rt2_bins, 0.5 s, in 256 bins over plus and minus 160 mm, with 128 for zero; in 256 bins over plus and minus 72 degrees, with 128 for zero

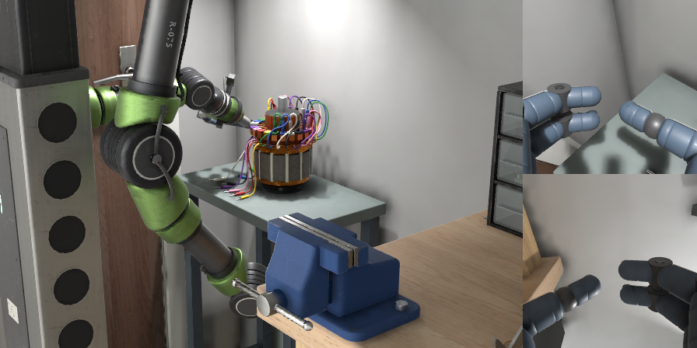R 391 -283 -1, 100 7 0, -7 100 1, 14, tips 0 -16 130, 12 15 131, -12 15 131. L 490 343 130, 49 74 -46, 71 -64 -29, 14, tips 0 16 130, 12 -15 131, -12 -15 131. Base. Camera -619 -1354 672, 55 77 -32, 81 -59 -1

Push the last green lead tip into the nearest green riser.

0 128 128 128 128 128 128 226 128 128 128 128 128 128 128 128 128 141 121 104 84 144 156 226 128 128 128 128 128 128 128 128 128 128 128 128
